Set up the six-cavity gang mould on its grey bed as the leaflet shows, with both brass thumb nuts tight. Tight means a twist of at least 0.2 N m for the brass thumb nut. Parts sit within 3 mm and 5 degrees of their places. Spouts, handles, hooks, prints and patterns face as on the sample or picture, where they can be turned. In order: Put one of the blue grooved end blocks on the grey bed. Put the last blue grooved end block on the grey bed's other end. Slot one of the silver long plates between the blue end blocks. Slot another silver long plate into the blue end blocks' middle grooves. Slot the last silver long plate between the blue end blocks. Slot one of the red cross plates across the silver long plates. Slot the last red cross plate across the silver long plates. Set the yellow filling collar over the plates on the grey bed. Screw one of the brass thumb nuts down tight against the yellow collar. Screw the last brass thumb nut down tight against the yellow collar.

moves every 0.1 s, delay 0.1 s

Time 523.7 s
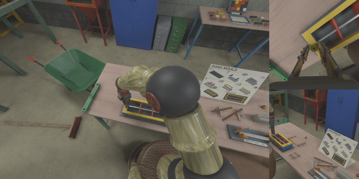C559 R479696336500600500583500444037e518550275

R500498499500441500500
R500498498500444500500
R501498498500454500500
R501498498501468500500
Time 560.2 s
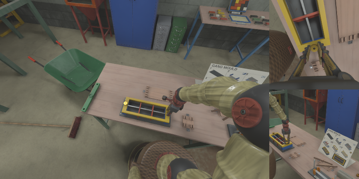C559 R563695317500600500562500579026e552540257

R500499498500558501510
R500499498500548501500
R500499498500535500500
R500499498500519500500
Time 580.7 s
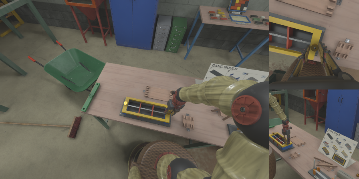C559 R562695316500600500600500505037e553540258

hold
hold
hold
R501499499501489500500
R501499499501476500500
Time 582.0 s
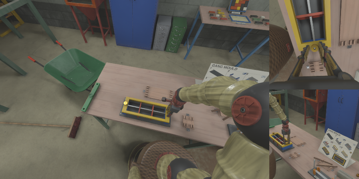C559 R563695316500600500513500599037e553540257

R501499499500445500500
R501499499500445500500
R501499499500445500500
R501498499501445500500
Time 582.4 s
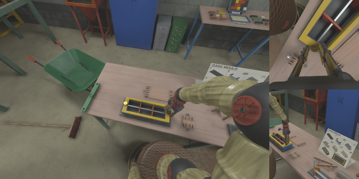C559 R563695316500600500439500579037e553540258

R501498499501445500500
R501498499500445500500
R501499499500444500500
R501499499500444500500
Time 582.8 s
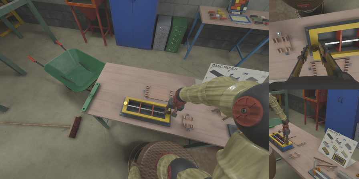C559 R563695317500600500401500513037e553540258

R501499499500445500500
R500499499500445500480
R500499499501445500500
R500498499501447500500
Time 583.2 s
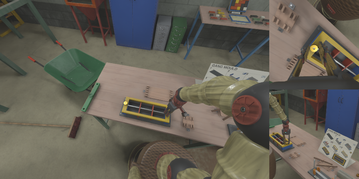C559 R563695317499600500421499438037e553540258

R501498499501456499500
R501498499500469499500
R501499499500493500500
R500499499500517501500
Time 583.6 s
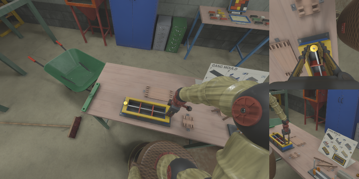C559 R563695317500600500465500406027e553540258

R500499498500539500500
R500499498500551500500
R500499498500556500500
R501499498500558501500
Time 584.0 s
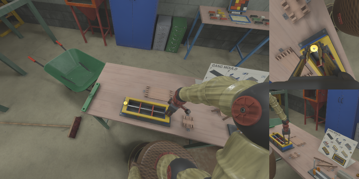C559 R563695317500600500420500440027e552540257

R501499498500558501500
R500499498500557501500
R500499498500557501500
R500499497500558501500
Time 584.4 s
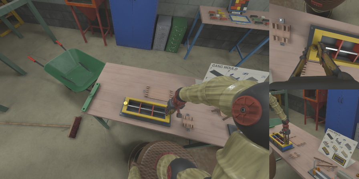C559 R563695317500600500401500517026e553540258

R500499497500558501500
R500499497500557501500
R500499497500557501500
R500499497501558501500
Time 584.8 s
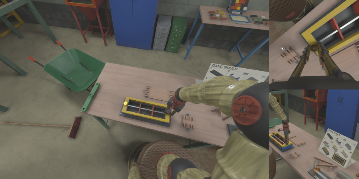C559 R563695316500600500445500584026e553540257

R500499497501558501500
R500499497500558501500
R499499497500559501500
R499499497500560501500
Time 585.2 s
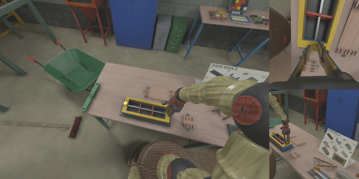C559 R563695316500600500521500598027e553540257

R500499497500560500500
R499499498500558500500
R500499498499548500500
R500499496499536501500
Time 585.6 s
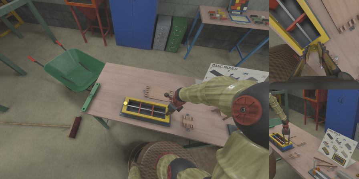C559 R563695317500600501585500553028e552540257

R500499495500521501500
hold
hold
R500498497499501500500
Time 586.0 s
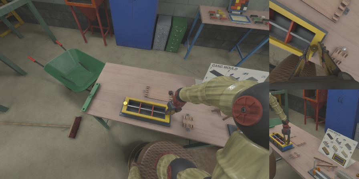C559 R562695317500600501595500530027e552540257

hold
hold
R500498497500513500500
R500498497500524500500
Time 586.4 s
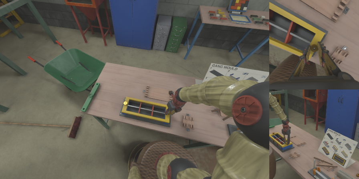C559 R563695316500600501596500528027e552540257

R500499498499520501500
R500499498499509501500
hold
hold
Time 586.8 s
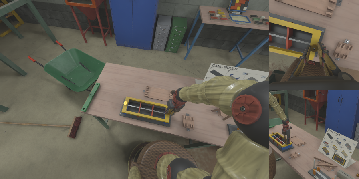C559 R563695317500600500600500506026e552540258

R499499497500501500515
hold
hold
hold
R501498499
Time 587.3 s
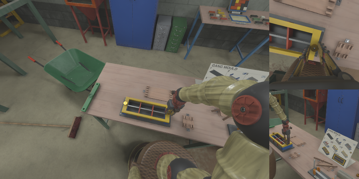C559 R562696316500600500600500505036e552540258

hold
R501498499500500500518
R501493499
R500486499
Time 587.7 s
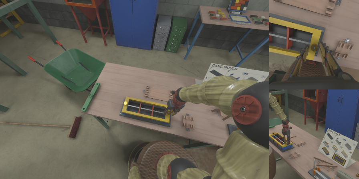C559 R562695316500600500600500505048e552540257

R501474499
R501465498
R501458498
R500457499
